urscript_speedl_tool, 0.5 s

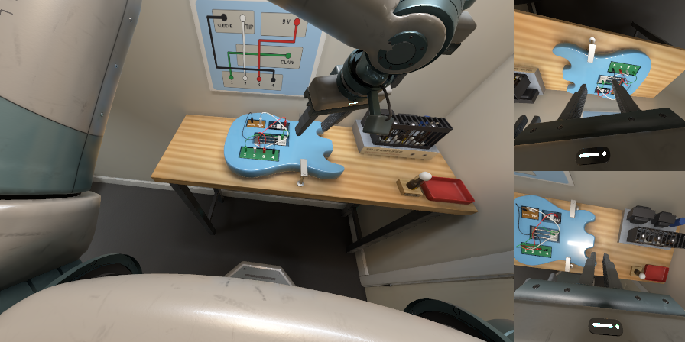R 306 251 421, 2 98 20, 99 0 -12, 17. L 140 295 344, -10 90 43, -98 0 -22, 60. Base. Camera 534, 0 82 58, 100 0 0

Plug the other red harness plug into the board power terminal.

halt
